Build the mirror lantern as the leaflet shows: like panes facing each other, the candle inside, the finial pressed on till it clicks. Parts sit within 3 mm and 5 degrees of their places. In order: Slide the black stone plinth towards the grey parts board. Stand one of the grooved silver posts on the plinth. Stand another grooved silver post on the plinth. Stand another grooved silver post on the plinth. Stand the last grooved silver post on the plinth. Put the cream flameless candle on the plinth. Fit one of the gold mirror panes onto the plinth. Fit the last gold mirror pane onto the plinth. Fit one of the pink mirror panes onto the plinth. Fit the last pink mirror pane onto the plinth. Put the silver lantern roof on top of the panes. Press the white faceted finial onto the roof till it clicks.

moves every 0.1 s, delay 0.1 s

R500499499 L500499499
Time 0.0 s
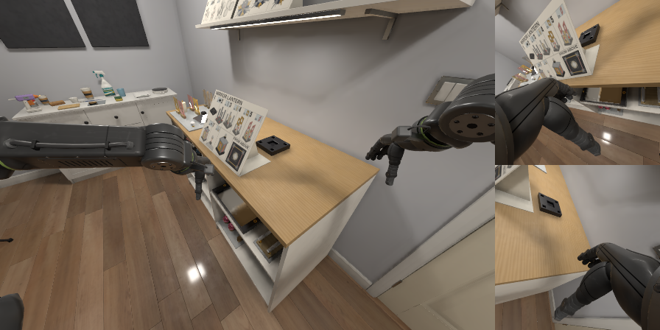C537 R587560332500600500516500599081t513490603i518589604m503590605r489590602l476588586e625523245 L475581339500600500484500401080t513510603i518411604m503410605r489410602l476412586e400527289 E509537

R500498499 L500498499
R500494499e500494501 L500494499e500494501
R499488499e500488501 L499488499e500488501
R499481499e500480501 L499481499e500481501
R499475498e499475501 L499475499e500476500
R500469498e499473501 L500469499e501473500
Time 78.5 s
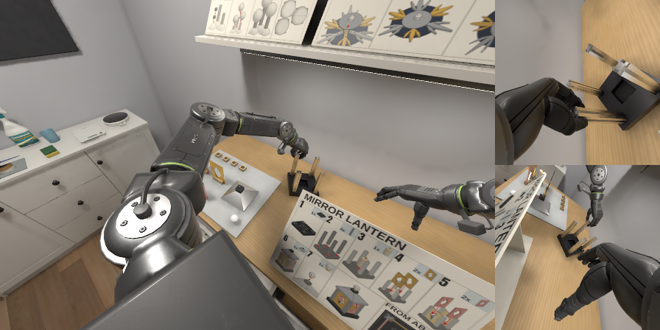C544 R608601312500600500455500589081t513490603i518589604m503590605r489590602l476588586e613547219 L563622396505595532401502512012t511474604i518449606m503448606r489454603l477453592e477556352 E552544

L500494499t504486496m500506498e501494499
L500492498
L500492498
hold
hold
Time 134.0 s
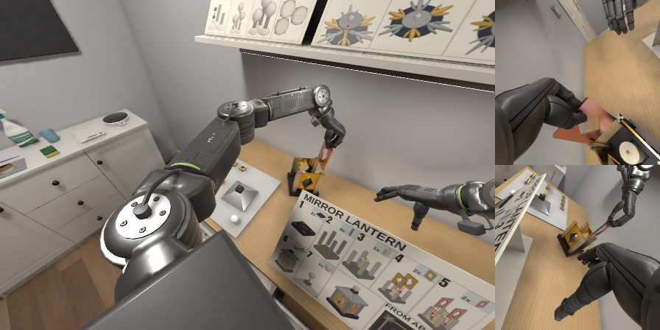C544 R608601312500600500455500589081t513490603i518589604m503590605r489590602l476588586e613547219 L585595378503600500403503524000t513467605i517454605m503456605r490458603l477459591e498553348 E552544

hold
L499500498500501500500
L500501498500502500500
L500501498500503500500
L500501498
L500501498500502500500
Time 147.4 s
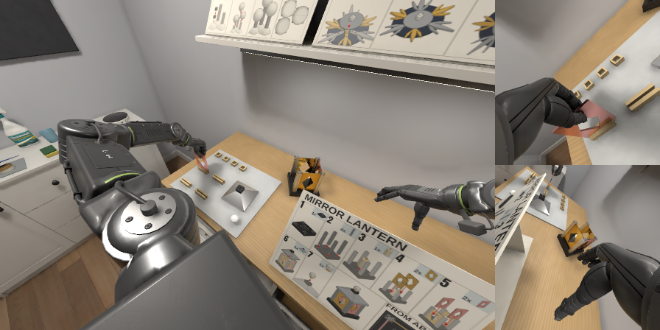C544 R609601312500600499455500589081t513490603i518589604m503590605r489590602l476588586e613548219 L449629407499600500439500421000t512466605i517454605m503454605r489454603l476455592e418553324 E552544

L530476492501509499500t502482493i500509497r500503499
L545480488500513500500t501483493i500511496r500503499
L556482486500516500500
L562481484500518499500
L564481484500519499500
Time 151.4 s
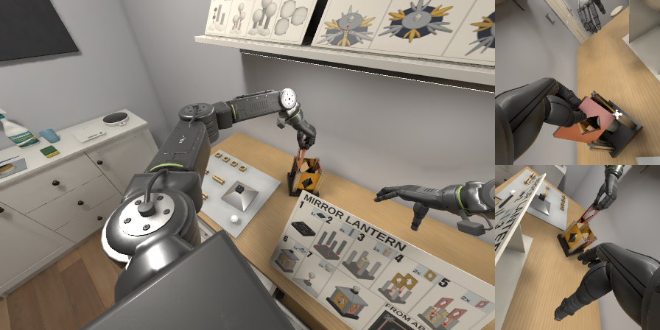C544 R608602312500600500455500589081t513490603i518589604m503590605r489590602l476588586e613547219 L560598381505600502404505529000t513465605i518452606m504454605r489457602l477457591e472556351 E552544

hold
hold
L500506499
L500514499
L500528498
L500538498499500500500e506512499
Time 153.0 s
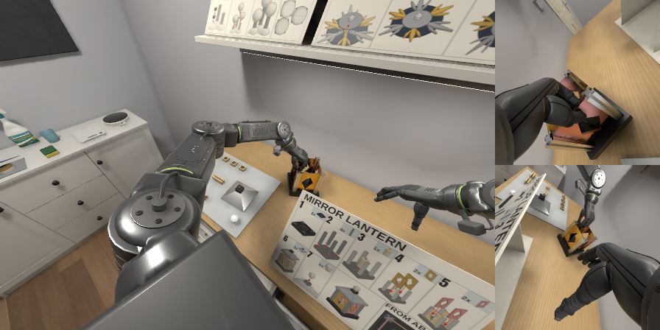C544 R608601312500600500455500589081t513490603i518589604m503590605r489590602l476588586e613547219 L561628381506600501404505529000t513465605i518452606m504454605r489457602l477457591e477568350 E552544

Lt499492497i499506498m500501499r501502499
L500499499t501500500i500501500m500501500r500501500
L500493499t500501500i500499500m500499500r500499500l500499500
L499486498t500501500i500498500m500498500r500498500l500498500
L498474498t499501500i500497500m500497500r500497500l500497500
L495466497500498500500t499499500i500501500m500499500r500500499l500499500
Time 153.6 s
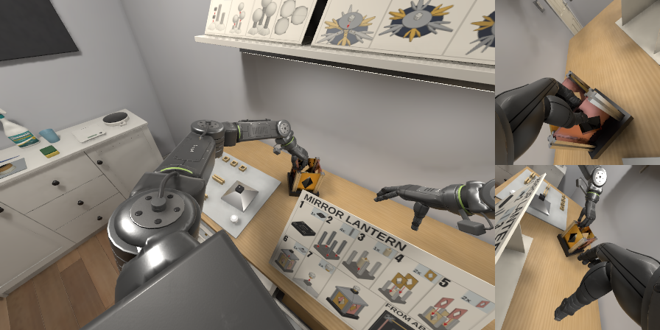C544 R608601312500600499455500589081t513490603i518589604m503590605r489590602l476588586e613547219 L560626381506600501404505529003t514467605i518451606m504453605r489456602l477456591e476567350 E552544

L489469496500494500500t499505500i500496500m500495500r500494500l499494500e483484502
L483478495499490500500t500511500i500491500m500490500r500487500l499488501e477484501
L474491493499485501500t500516500i500485500m500487500r500482500l499485501
L467501491499481501500t500517499i500485499m500486500l500484501
L462507490499479501500t500511499i500491499r500489500l501489500
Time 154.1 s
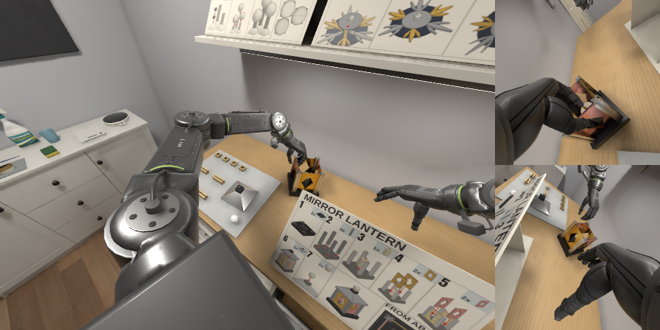C544 R608602312500600500455500589081t513490603i518589604m503590605r489590602l476588586e613547219 L554617380505600501401505516026t513479605i518439606m504441605r489441602l476442592e467561350 E552544

L460509490499478501500i500497500l501492499
L460510490499478501500
L461510489499477500500
L461511489499477500500
L461511489499477500500
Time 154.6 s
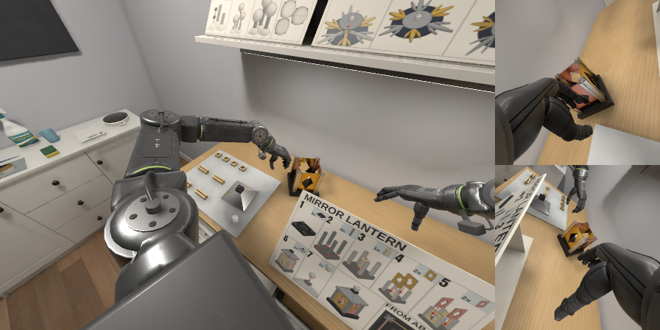C544 R608602312500600500455500589081t513490603i518589604m503590605r489590602l476588586e613547219 L537621376503600502402504483040t513487604i518434606m504434605r489433602l477432591e448558346 E552544

L461511490499478501500
L461511490499478501500
L461511490499478501500
L461511490499477501500
L461510490499477501500
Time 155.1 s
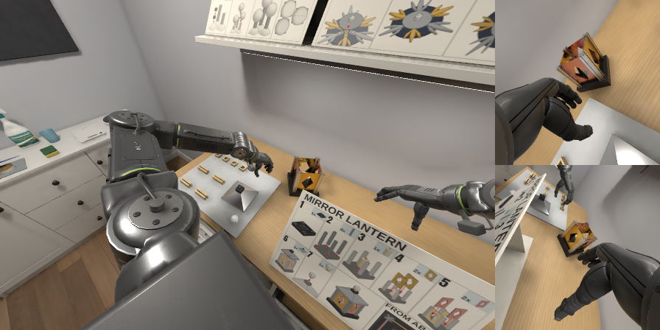C544 R608602312500600500455500589081t513490603i518589604m503590605r489590602l476588586e613548219 L520626373502600502413503451040t513487604i518434606m504434605r489433602l477432591e434555339 E552544

L461510490499477501500
L461511490499477501500
L462511491499478501500
L466511491499480501500
L472510493499484500500e488500490
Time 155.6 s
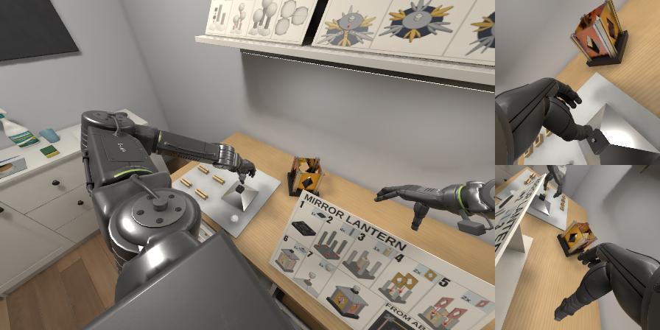C544 R609602312500600500455500589081t513490603i518589604m503590605r489590602l476588586e613548219 L504631369501600501434501425040t513487604i518434606m504434605r489433602l477432591e425552332 E552544

L481512495500489500500
L489513496500494500500
L495510497500497501500
hold
hold
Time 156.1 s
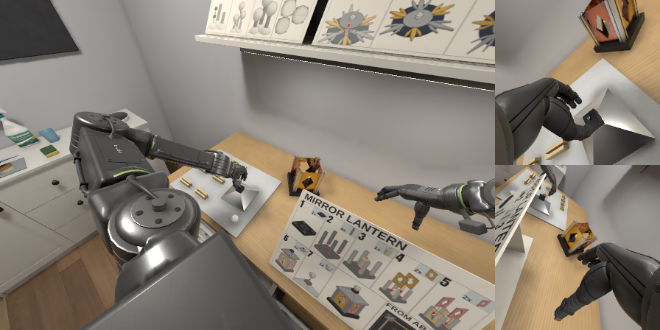C544 R609601312500600500455500589081t513490603i518589604m503590605r489590602l476588586e613547219 L497636368500600500445500417040t513487604i518434606m504434605r489433602l477432591e422552329 E552544

hold
hold
L500503499
L500508499
L500516499
L499522498
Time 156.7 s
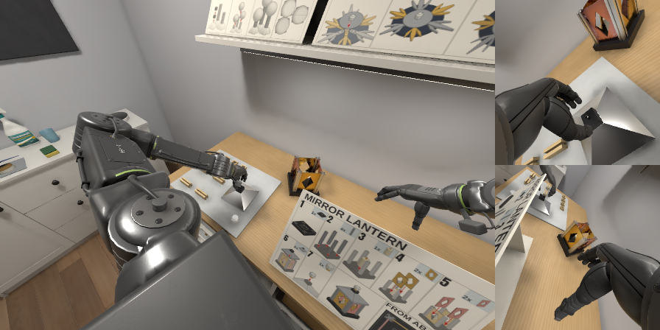C544 R609601312500600500455500589081t513490603i518589604m503590605r489590602l476588586e613547219 L497638368500600500445500417040t513487604i518434606m504434605r489433602l477432591e423552330 E552544

L499521498
L500516498
L500508499
hold
hold
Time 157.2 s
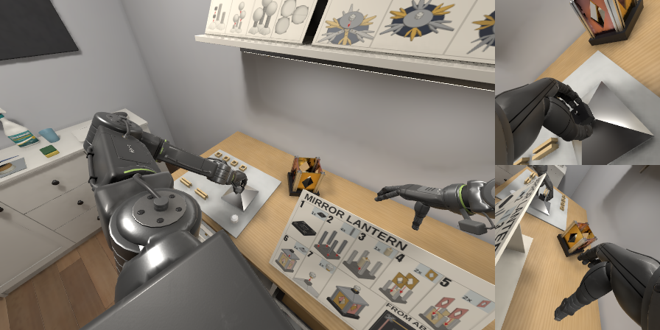C544 R609601312500600500455500589081t513490603i518589604m503590605r489590602l476588586e613547219 L497645368500600500445500417040t513487604i518434606m504434605r489433602l477432591e426554333 E552544

Lt500497500i500504500m500503500r500503500l500504500
Lt500495500i500506500m500505500r500505500l500507500
Lt500495500i500506500
Lt500496500i500507500m500505500r500505500l500506500
Lt500496500i500507500m500505500r500505500l500505500
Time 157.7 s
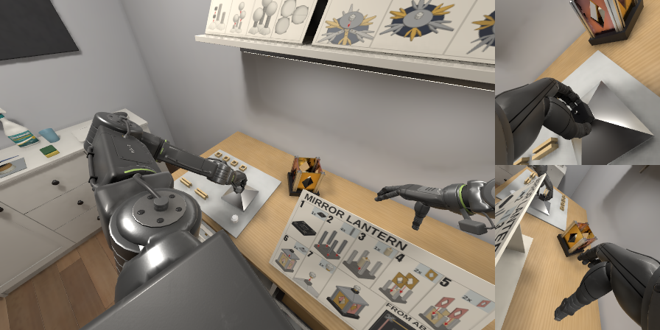C544 R609601312500600500455500589081t513490603i518589604m503590605r489590602l476588586e613547219 L497645368500600500445500417031t513483604i518440606m504439605r489438602l477438591e426554333 E552544

Lt500496500i500507500m500505500r500505500l500505500
Lt500501500i499501499m500505500r500505500l500504500
Lt500495499i499506498m500501499r500507500l500506500
Lt501483496i499511497m500503499r500507500
Lt502471491i500516496m500505498
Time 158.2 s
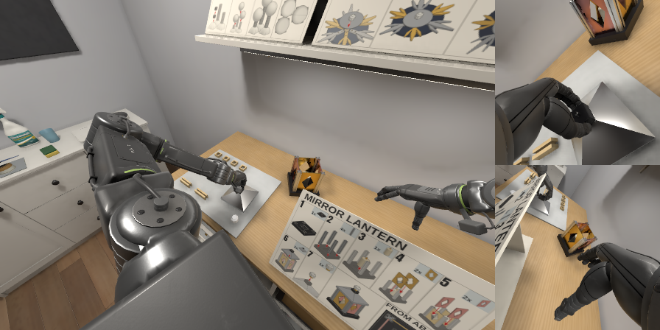C544 R609601312500600500455500589081t513490603i518589604m503590605r489590602l476588586e613547219 L497645368500600500445500417027t513483605i517444605m504443605r489446602l477446591e426554333 E552544

Lt503469489i500517494m500507497
L500493499i499519493m500509497
L500486499i498520493r500501500l499501500
L500471499
L501457498m500510496
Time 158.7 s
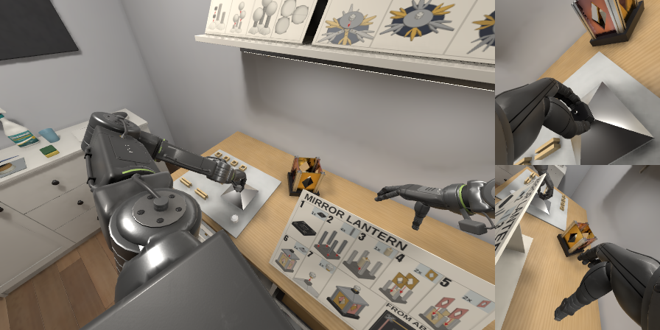C544 R609601312500600499455500589081t513490603i518589604m503590605r489590602l476588586e613547219 L497642368500600500445500417024t512480604i517443606m504442605r489450602l477449591e426554332 E552544

L504445499500499500500
L510440500500498500500
L522443503500496500500
L533450505500494500500
L546462508500492500500
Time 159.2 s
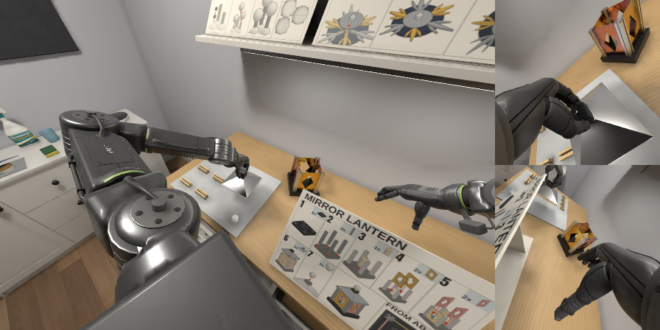C544 R609601312500600500455500589081t513490603i518589604m503590605r489590602l476588586e613547219 L502620369500600500447500415024t512480604i517443606m503443605r489451602l476449591e421549328 E552544

L556472510500490500500
L562479512500489500500
L564482512500488500500e562510539
L564483511501488500500e565507534
L564484510501488500500e569501529
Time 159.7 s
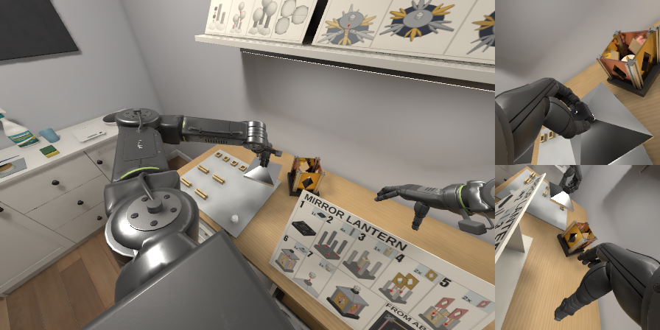C544 R608602312500600499455500589081t513490603i518589604m503590605r489590602l476588586e613548219 L526610374500600499461499408024t512480604i517443606m503443605r489451602l476449591e438555341 E552544

L563485510501489500500
Re499501502 L564485511501489499500e573494517
L564485511501488499500e574486512
Re499500502 L563485511501488500500e576477505
L559486511502489500500e573473498
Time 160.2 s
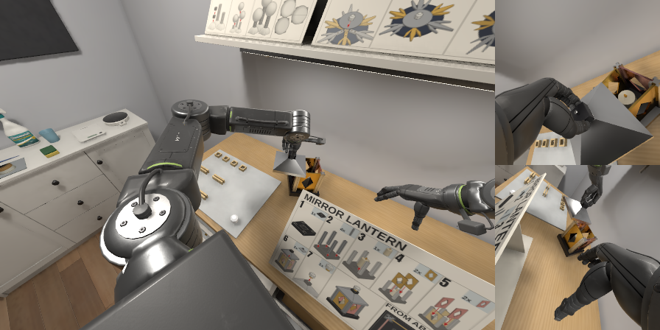C544 R608601312500600500455500589081t513490603i518589604m503590605r489590602l476588586e613547219 L553604379500600499478499403024t512480604i517443606m503443605r489451602l476449591e468554351 E552544

L552490510502490500500e566476493
L541500508502492499500e554485491
L528509506e541492492
L515517503501497499500e525495493
L506517502
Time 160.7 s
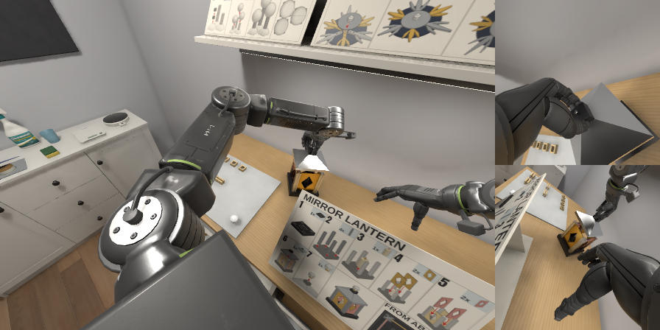C544 R608602312500600500455500589081t513490603i518589604m503590605r489590602l476588586e612547219 L572604383500600499490499401024t512480604i517443606m503443605r489451602l476449591e493545349 E552544

L501512501
hold
hold
hold
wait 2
Lt502472490i500521493m500510497
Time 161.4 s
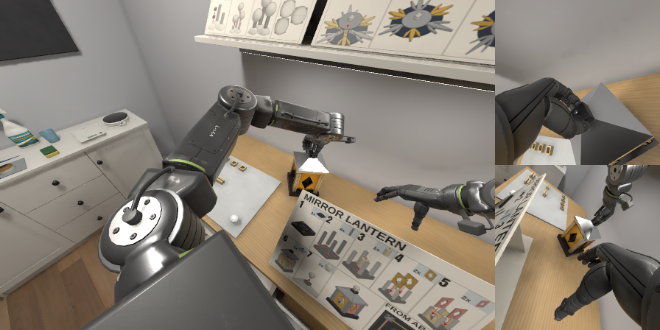C544 R608601312500600500455500589081t513490603i518589604m503590605r489590602l476588586e613547219 L573607383500600500490500400024t512480604i517443606m503443605r489451602l476449591e497545348 E552544

L498499499
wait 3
L499499498
hold
hold
L499500498501500500500
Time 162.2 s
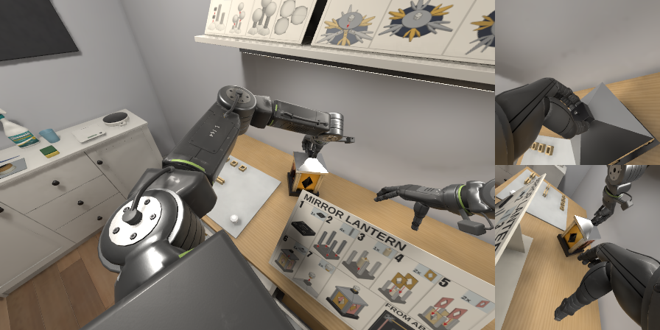C544 R608601312500600500455500589081t513490603i518589604m503590605r489590602l476588586e613547219 L573608383500600500490500400024t512480604i517443606m503443606r489451602l476449591e496545348 E552544

L499500498501499499500
L499501498502499499500
L500501498502499499500
L500501498
L500501498
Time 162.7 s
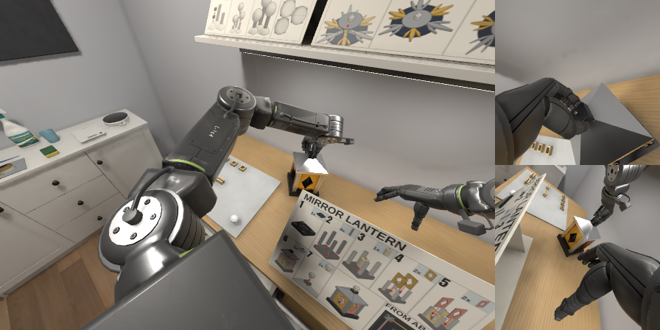C544 R608601312500600500455500589081t513490603i518589604m503590605r489590602l476588586e613547219 L573608383501600502492502400024t512480604i517443606m503443606r489451602l476449591e496545348 E552544

L499501498
L499501498
L499501499
L499502499
L500505499500500499500
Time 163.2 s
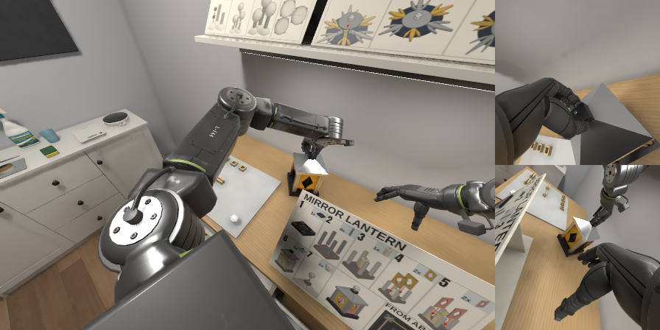C544 R608601312500600500455500589081t513490603i518589604m503590605r489590602l476588586e613547219 L573609383501600502492502400024t512480604i517443606m503443606r489451602l476449591e496546348 E552544

L500507498
L500506498
hold
hold
L499500499t502478493i500516495m501508497
Lt501492499i500505499m500503499
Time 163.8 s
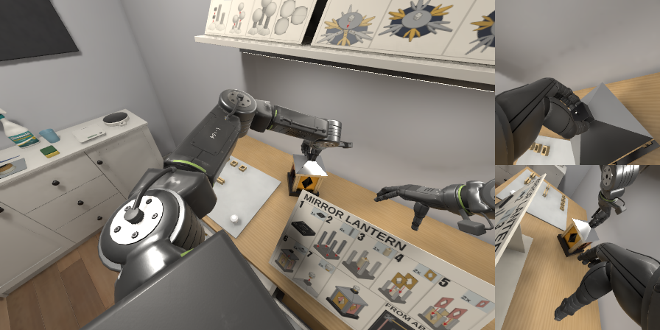C544 R608601312500600500455500589081t513490603i518589604m503590605r489590602l476588586e613547219 L573612383502600502492502400024t512480604i517443606m503443606r489451602l476449591e497547348 E552544

Lt500501500i500499500m500499500r500499500l500499500
Lt500501500r500498500l500498500
Lt500501500i500498500m500498500r500497500l500497500
Lt500502500i500498500m500498500r500497500l500497500
Lt500505500i500493500m500494500r500493500l500493500
Lt501507500i500491499m500492500r500489500l500489501
Lt501505500i500494499m500495500l500489500
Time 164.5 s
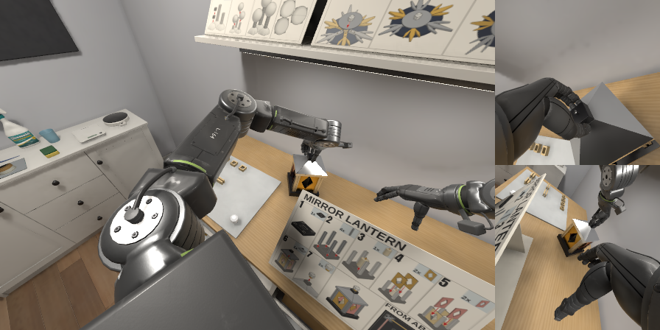C544 R608601312500600500455500589081t513490603i518589604m503590605r489590602l476588586e613547219 L573612383502600502492502400035t512485605i517437606m503437606r489445602l477443591e497547348 E552544

Lt501502500r500491500l500491500
hold
Li500501500
L499498498t500499500
L499493498
L499486498
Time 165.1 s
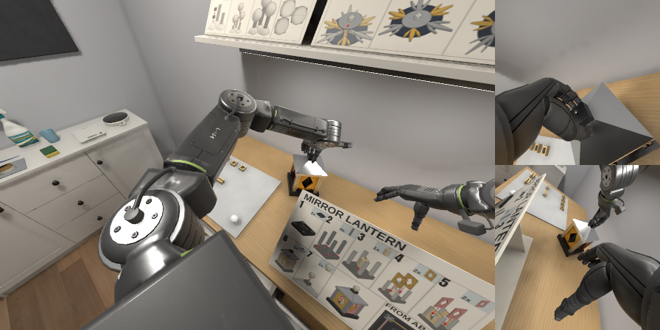C544 R608601312500600500455500589081t513490603i518589604m503590605r489590602l476588586e613547219 L573612383502600502492502400041t513488605i517434605m503434606r489434602l477432592e497547348 E552544

L496477498500501500500
L491473497500503500500t500501500i500499500r500499500l500499500e490483501
L482478495500507501500e479484503
L472488492500511501500e467489505
L461501488500516501500e452498506
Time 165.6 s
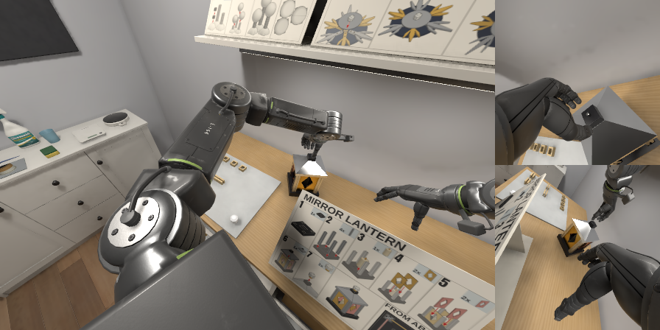C544 R608602312500600500455500589081t513490603i518589604m503590605r489590602l476588586e613547219 L570604383502600502488502401041t513488605i517434605m503434606r489433602l477431592e492542349 E552544

L452511486500520500500e442504505
L447516483499522501500e437511502
L446518482499523501500e433513497
L446519480499523501500e434515492
L448519478499523501500
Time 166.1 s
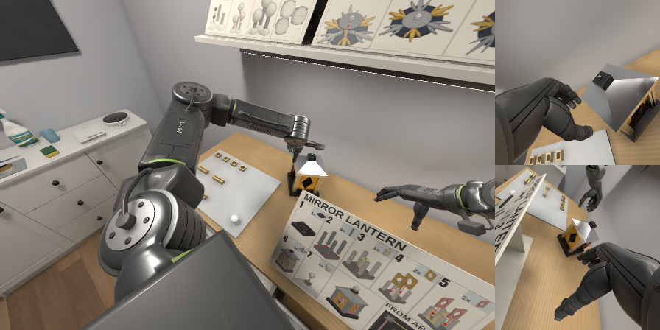C544 R608601312500600500455500589081t513490603i518589604m503590605r489590602l476588586e613547219 L551607377502600502461502408042t513488605i517433605m503434606r489433602l477431592e468544350 E552544

L449519476499523501500
L450519474499523501500
L451519472499523500500
L452518471500523500500
L453518469500523501500
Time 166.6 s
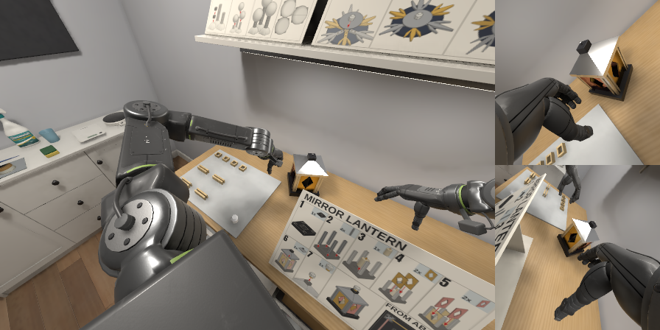C544 R608601312500600500455500589081t513490603i518589604m503590605r489590602l476588586e613547219 L530615368501600501433502426042t513488605i517433605m503434606r489433602l477431592e440552343 E552544

L454519467500523501500
L455519465499523501500e458508462
L456519463499523501500
L457519462500523501500
L459520460500523501500
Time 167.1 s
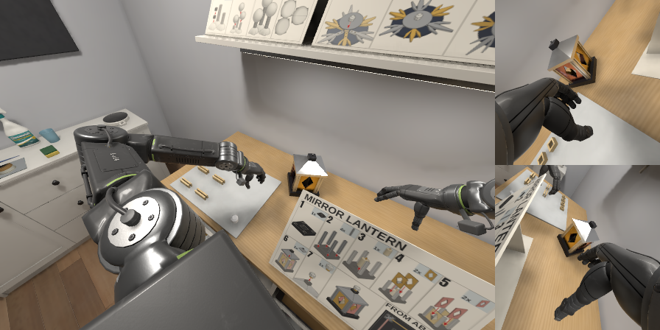C544 R609601312500600500455500589081t513490603i518589604m503590605r489590602l476588586e613547219 L511624354501600501412501453042t513488605i517433605m503434606r489433602l477431592e420558326 E552544

L461523461500522501500
L464527463499520501500e485487479
L471534470499516501500e495492492
L479538478499512501500e504495506
L488535487e510496516
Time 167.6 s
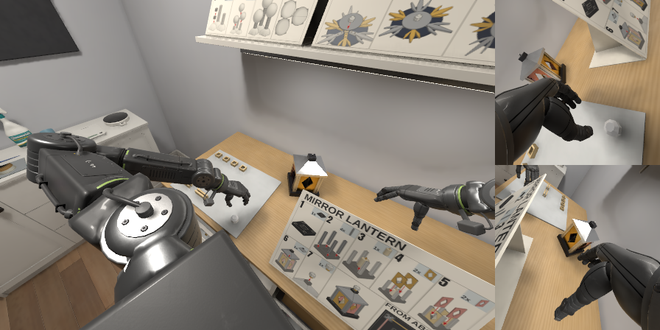C544 R609602312500600500455500589081t513490603i518589604m503590605r489590602l476588586e613547220 L495635339500600501402500482042t513488605i517433605m503434606r489433602l477431592e411554315 E552544

L494526493
L498514497500501500500
L499506498
hold
hold
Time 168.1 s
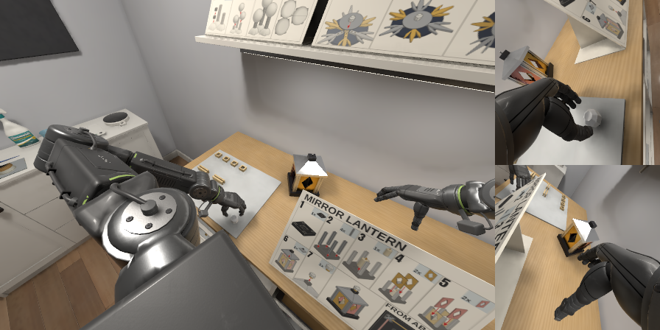C544 R609602312500600500455500589081t513490603i518589604m503590605r489590602l476588586e613547219 L492645336500600500401500488042t513488605i517433605m503434606r489433602l477431592e413554319 E552544

hold
hold
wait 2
L501499498
hold
hold
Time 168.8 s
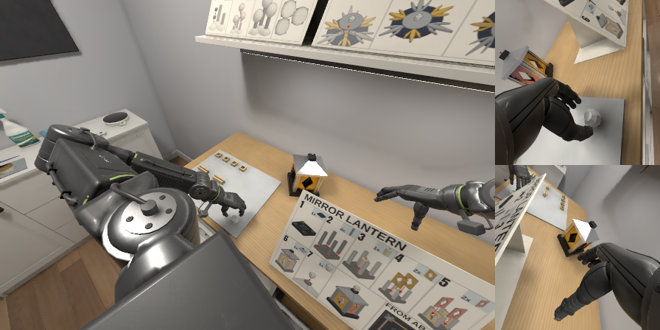C544 R609602312500600500455500589081t513490603i518589604m503590605r489590602l476588586e613547219 L492645336500600500401500488042t513488605i517433605m503434606r489433602l477431592e414554319 E552544

L500499499
hold
hold
L500503499
L500508499
L500515499e508504511
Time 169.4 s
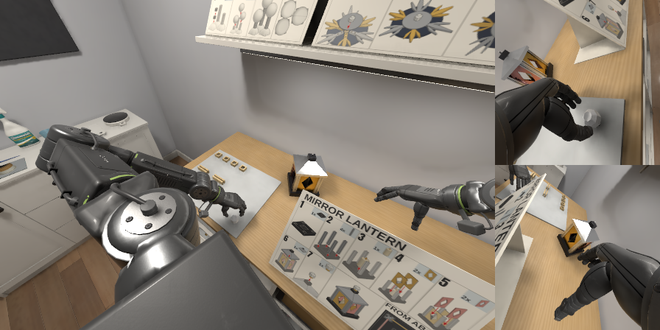C544 R609602312500600500455500589081t513490603i518589604m503590605r489590602l476588586e613547219 L492646336500600500401500488042t513488605i517433605m503434606r489433602l477431592e414554320 E552544

L500520499500499500500e512507514
L500519499e510507512
L500514499e507507508
L500507498e504503505
L500503498
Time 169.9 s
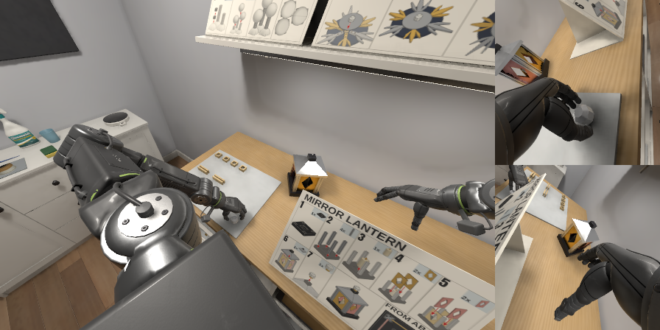C544 R609602312500600500455500589081t513490603i518589604m503590605r489590602l476588586e613547219 L492653336500600500401500487042t513488605i517433605m503434606r489433602l477431592e417557324 E552544

hold
Lt500497500i500503500m501504499r500503500l500503500
Lt500495500i500505500m501506499r500505500l500505500
Lt500495500i500505500l500505500
Lt500495500i500505500m500505500r500505500l500505500
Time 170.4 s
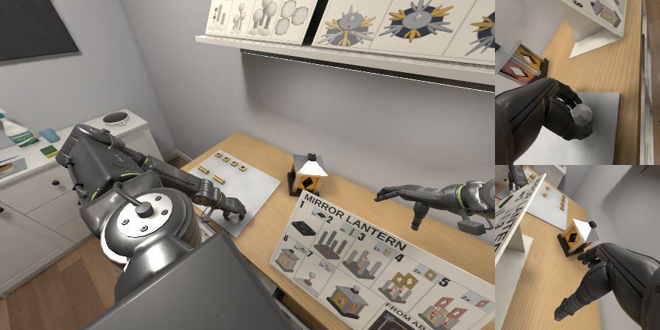C544 R609602312500600500455500589081t513490603i518589604m503590605r489590602l476588586e613547219 L492654336500600500401500487035t513485605i517436605m504438605r489437602l477435592e418557325 E552544

Lt500496500i500505500m500504500r500505500l500505500
Lt500496500i500505500m500504500r500505500l500505500
Lt500495500i500506500m500505500r500505500l500505500
Lt500500499i500501500m500505500r500505500l500505500
Lt500498500i500502500m499500500r500506500l500506500
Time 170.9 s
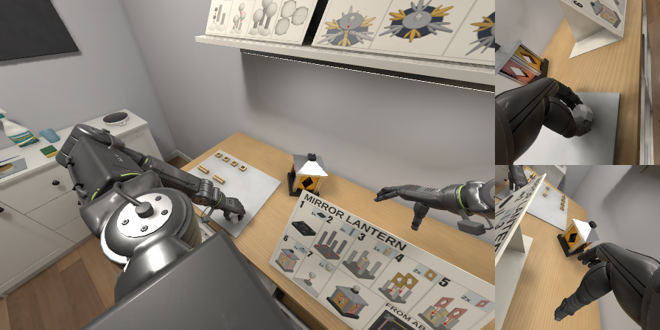C544 R609602312500600500455500589081t513490603i518589604m503590605r489590602l476588586e613547219 L492654336500600500401500487026t513481605i517442606m504443605r489444602l477442592e418557325 E552544

Lt501486497i500508498m500502499
Lt502474492i500514496m500505498
Lt503471489i500516494m501507497
L499498499t503473490i499517494
L500493499t504473490i499519494m500509497r500501500l500501500
